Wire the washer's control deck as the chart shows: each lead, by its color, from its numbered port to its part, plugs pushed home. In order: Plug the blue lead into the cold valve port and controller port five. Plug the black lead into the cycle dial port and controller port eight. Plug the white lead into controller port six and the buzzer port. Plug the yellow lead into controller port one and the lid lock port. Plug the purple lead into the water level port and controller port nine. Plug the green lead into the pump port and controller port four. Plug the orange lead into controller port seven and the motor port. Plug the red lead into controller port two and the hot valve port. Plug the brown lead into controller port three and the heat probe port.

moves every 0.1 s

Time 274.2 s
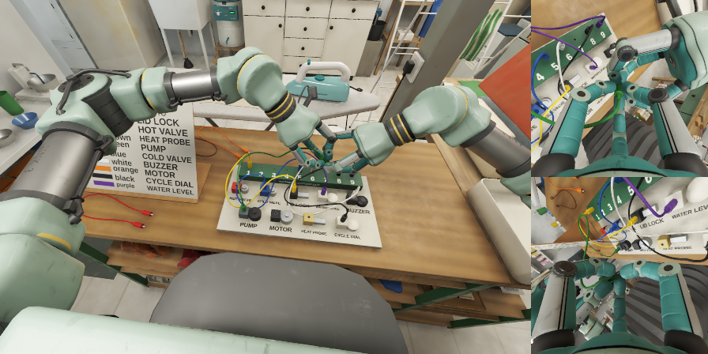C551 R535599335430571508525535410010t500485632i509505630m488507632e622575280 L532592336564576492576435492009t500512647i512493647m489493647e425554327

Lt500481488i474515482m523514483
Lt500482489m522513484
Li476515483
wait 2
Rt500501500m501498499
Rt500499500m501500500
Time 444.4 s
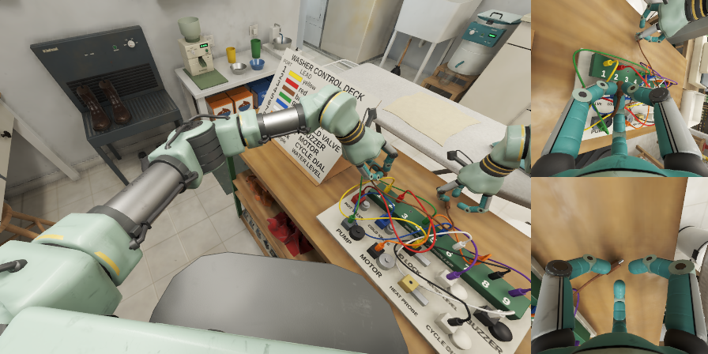C551 R641643336500600499599500487028t500478633i519511632m481511632e631574267 L573607339569572494572431492007t500512646i510494646m491494646e464575324

R499517500t500504500i496498500m504498500
R499512499t500504500m504498500
R499506499t500504500i496498500m504497500
Rt500504500i496498500m504497500
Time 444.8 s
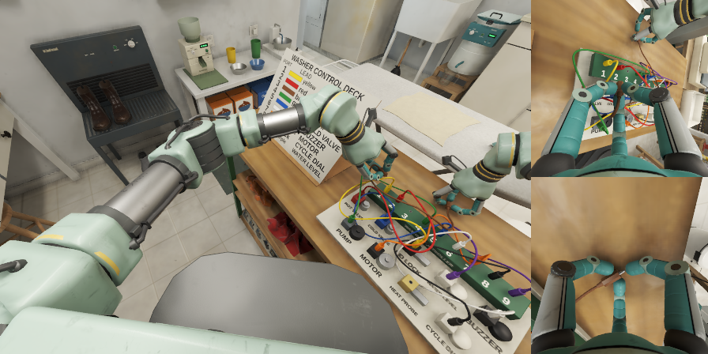C551 R641647337500600500599500487018t500483633i515509632m486508633e629576268 L573607339569572494572431492007t500512646i510494646m491494646e464575324

Rt500504500i496498500m504498500
Rt500499500i496497500m501500500
Rt500500499i499499499m502499499
Rt500502498i497498497m504497497
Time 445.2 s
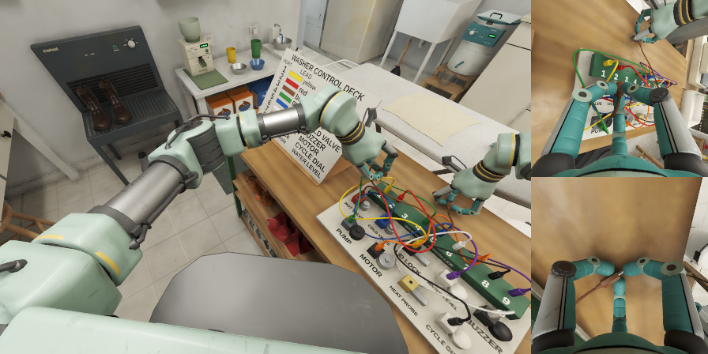C551 R641647337500600500599500487015t500483632i512507632m487508633e630576268 L573607339569572494572431492007t500512646i510494646m491494646e464575325

R499497499t500505497i495498496m507496495
R498493499t500506497i495497497m506496496 L498498499500499500500
R498482499 L494498499500499501500
R496470498500501500500m505495497 L488496500499498503500
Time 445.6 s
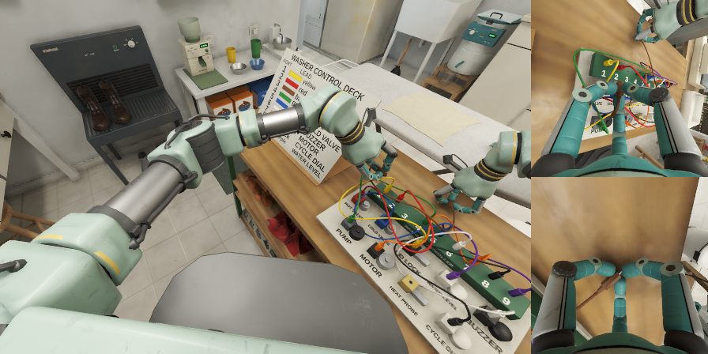C551 R641645337500600500599500487011t500485632i511507631m489507631e630576267 L572607339569572495572431492007t500512646i510494646m491494646e464575324

R488458498501504502500t500504498i498498499m504495498 L475494503498497506500
R476451497501507505500t500503498i499499499m502496498 L462491505497495509500
R461448496501510508500e505488497 L449489508496494512500
R448448495500514511500m502495497e504489497 L441488508496493515500
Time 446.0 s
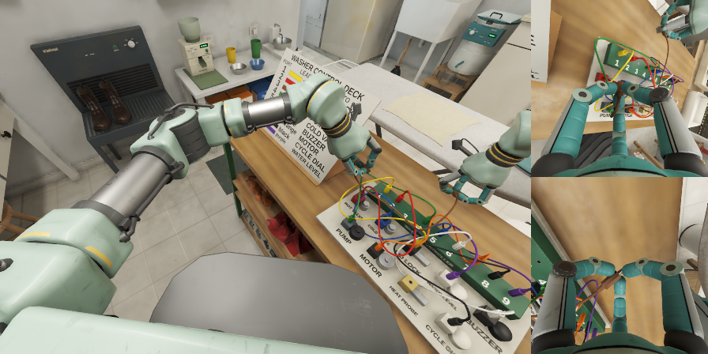C551 R633629336494600501598506479012t500484632i511507631m489507632e633570265 L559605341561579496579439499007t500512646i510494646m491494646e457570327

R439449494499516513500t500504498i498498499m503495497e502493499 L438486509495492516500
R436451493499518514500t500505497i497498498m504494496 L437486509495491517500
R435451493498517515500i497497498m505494496 L437487509496491517500
R434452493497518515500 L436487509496491517500
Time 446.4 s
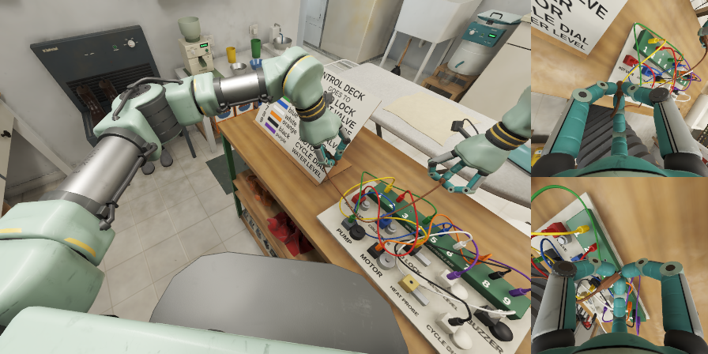C551 R612613334479598503589520460012t500484632i511506631m489507632e634567263 L538601344545589497589455510007t500512646i510494646m491494646e445559329

R432455493496517515500 L436487509497490517500
R430460493496518515500 L436486510497490516500
R428471493495518516500 L436487510498490516500
R425481493494519517500e484528517 L437487509498490516500e474475496
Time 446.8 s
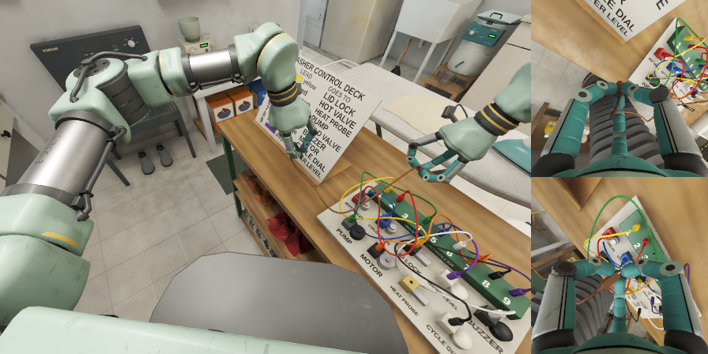C551 R588600332463593505574532441011t500484632i511506631m489507632e633568266 L517597348529596498594473522007t500512646i510494646m491494646e434549329

R422490493492519518500 L437488509499490517500
R420495492491520519500 L438488509499490517500
R420498492490520519500 L439488509499490516500
R420498492490519519500e465549520 L443488508500490515500
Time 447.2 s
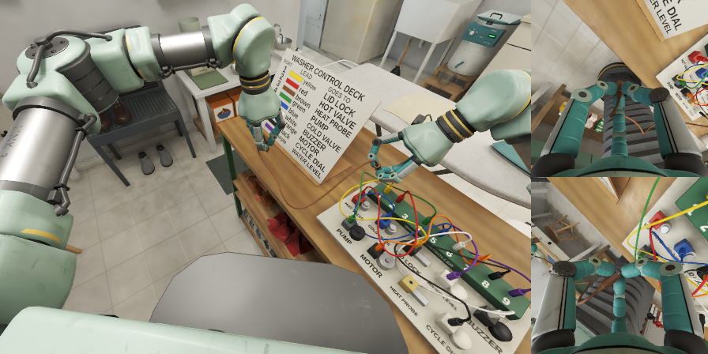C551 R561599330446584506551538423011t500484632i511506631m489507632e625581272 L496594351510599499594491534007t500512646i510494646m491494646e425541327

R422498492490518519500e460549521 L453490506500492512500
R426498493490516517500t500506497i498498499m504493496e458547519 L466492505501495509500
R441499494491513514500 L481496502500497505500
R457498496493509510500 L491497500
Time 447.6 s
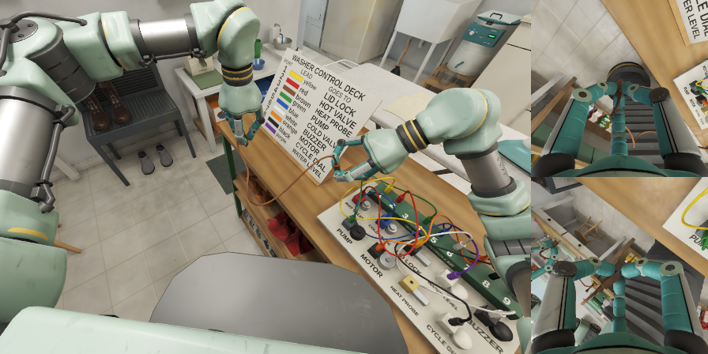C551 R538598328432573508529537412011t500484632i511506631m489506632e613596279 L485592353501600500592499540007t500512646i510494646m491494646e420535324

R476499497496505506500
R489498498498502503500
R497499498
hold
L500499499
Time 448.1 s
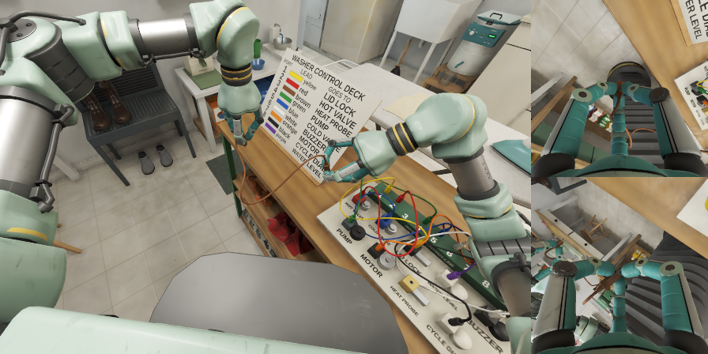C551 R533598328430571508525535410011t500484632i511506631m488506632e609600280 L484592353500600500592500540007t500512646i510494646m491494646e420535324

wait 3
R500499499 L500499499
hold
hold
R500499499 L500499499 B500500498
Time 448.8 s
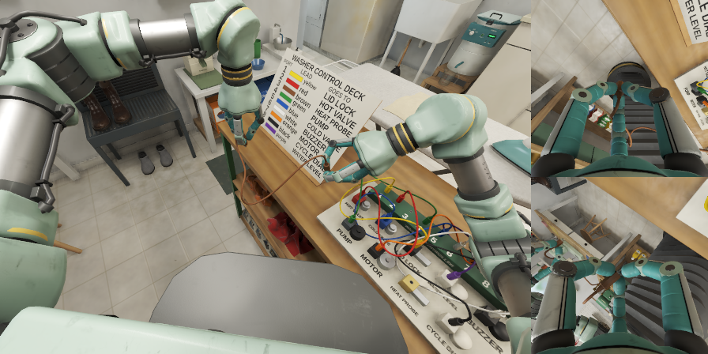C551 R534598328430571508525535410011t500484632i511506631m488506632e609600280 L485592353500600500592500540007t500512646i510494646m491494646e420535324

B500500490
B500500479
R500499499 B500500468
B500500457
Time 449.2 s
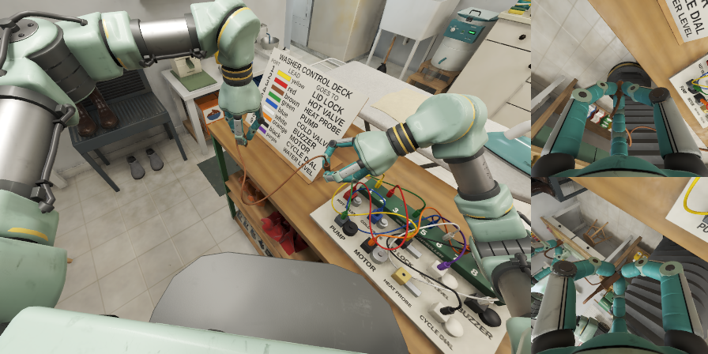C551 R534599328430571508525535410011t500484632i511506631m488506632e608600281 L485592353500600500592500540007t500512646i510494646m491494646e419535323

B500500447
B500500438
Rt500506496i499498499 B500500431
B500500424
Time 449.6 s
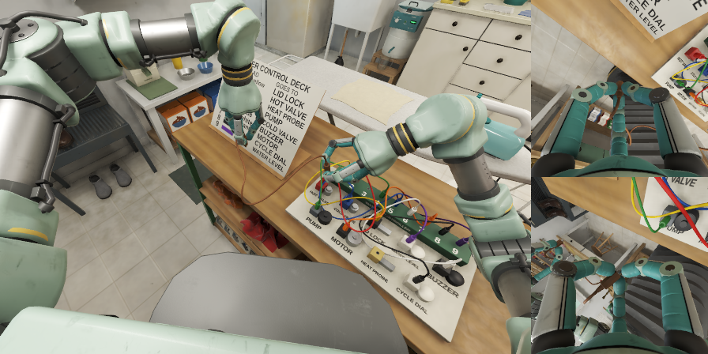C551 R534599328430571508525535410011t500484632i511506631m488506632e607600282 L485592353500600500592500540007t500512646i510494646m491494646e418535322

B500500419
B500500416
B500500414
B500500414
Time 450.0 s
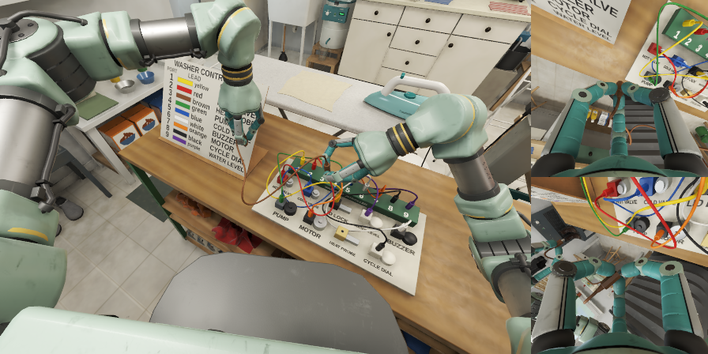C551 R534599328430571508525535410011t500484632i511506631m488506632e607600283 L485592353500600500592500540007t500512646i510494646m491494646e417535322

B500500416
B500500419
B500500424
B500500430
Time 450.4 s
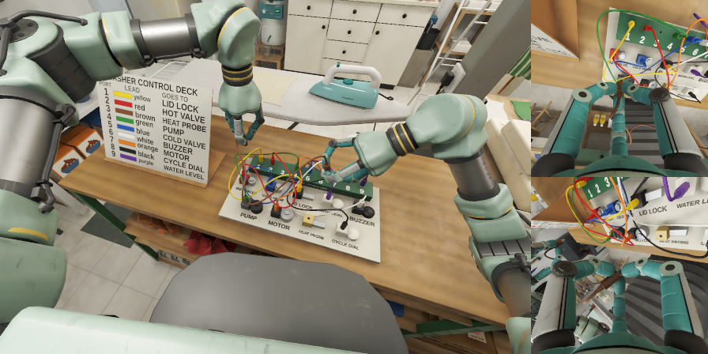C551 R534599328430571508525535410011t500484632i511506631m488506632e607600282 L485592353500600500592500540007t500512646i510494646m491494646e418535322

B500500437
B500500446
B500500456
B500500466
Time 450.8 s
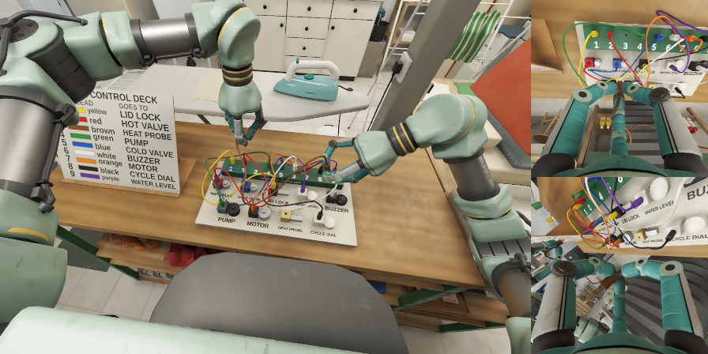C551 R534599328430571508525535410011t500484632i511506631m488506632e608600281 L485592353500600500592500540007t500512646i510494646m491494646e419535323

B500500477
B500500489
hold
hold
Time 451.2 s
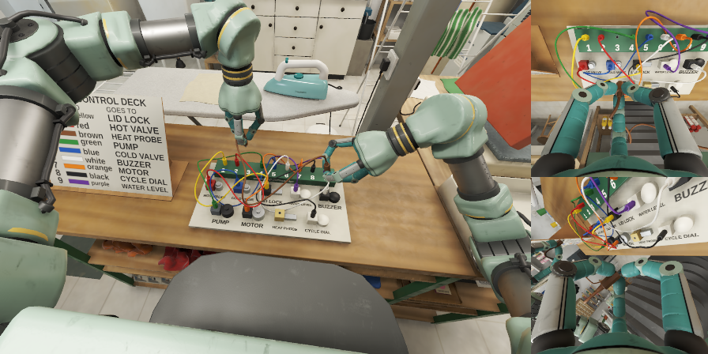C551 R534599328430571508525535410011t500484632i511506631m488506632e609600280 L485592353500600500592500540007t500512646i510494646m491494646e420535324

hold
Ri500499500
hold
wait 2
R500503506 L499506505
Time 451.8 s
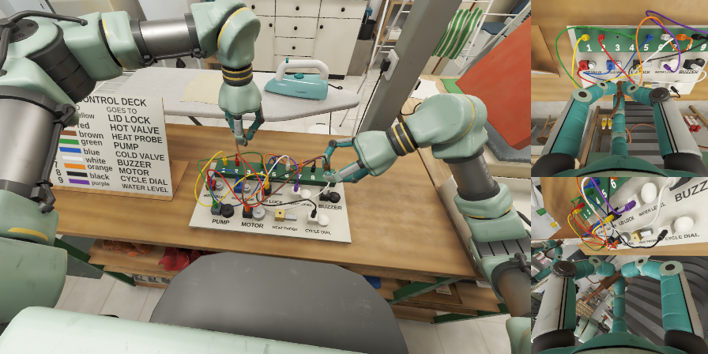C551 R534599328430571508525535410011t500484632i511505631m488506632e609600280 L485592353500600500592500540007t500512646i510494646m491494646e420535324

R500509514 L500514513
R500517526 L500529526
R500523534 L501539535500501500500
R500522534500501500500 L500546535
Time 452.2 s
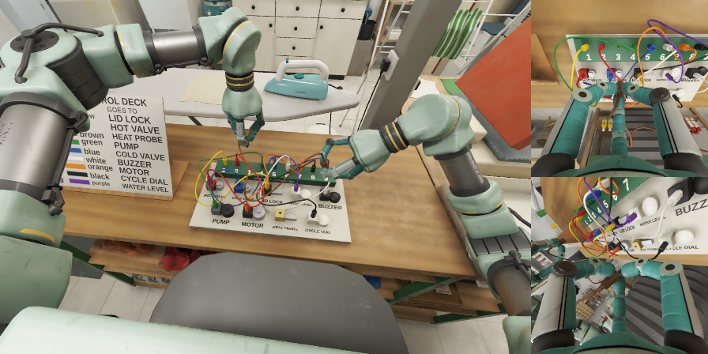C551 R534603335430571508525535410011t500484632i511505631m488506632e607600282 L485600361500600500592500540007t500512646i510494646m491494646e423540326

R500518527 L500546528
R500509516501501500500 L500542516
L500536506
L499527500
